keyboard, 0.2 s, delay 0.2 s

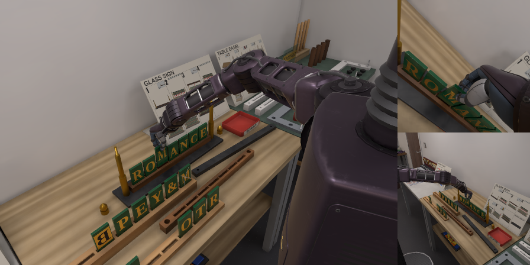R -147 606 771, 2 100 2, -75 0 66, 4, tips 13 29 104, 20 46 105, 5 45 105, -9 36 47, -18 35 43. Base. Camera 729, -1 58 82, 100 1 0

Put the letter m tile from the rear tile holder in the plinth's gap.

> x4
